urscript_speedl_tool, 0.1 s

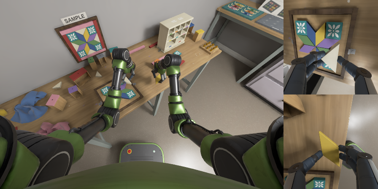R 122 655 517, 0 100 1, 71 0 -71, 37, tips 0 -28 146, 12 26 146, -12 27 146. L -111 645 494, -23 96 -15, 78 28 56, 28, tips 0 23 145, 12 -22 146, -12 -22 146. Base. Head 0 60. Camera 747, 0 87 50, 100 0 0

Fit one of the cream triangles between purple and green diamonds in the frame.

speedl(in_tool([0.000, 0.000, 0.000, 0.00, 0.00, 0.00]), a=5) # right
rq_move(210) # right
set_thumb([0.000, 0.000, 0.000]) # right
set_index([0.000, 0.000, 0.000]) # right
set_middle([0.000, 0.000, 0.000]) # right
speedl(in_tool([-0.001, 0.031, 0.096, 0.02, 0.00, 0.01]), a=5) # left
rq_move(228) # left
set_thumb([0.000, 0.000, 0.000]) # left
set_index([0.000, 0.000, 0.000]) # left
set_middle([0.000, 0.000, 0.000]) # left
set_base([0.000, 0.000, 0.00])
set_head([0.00, 0.00])
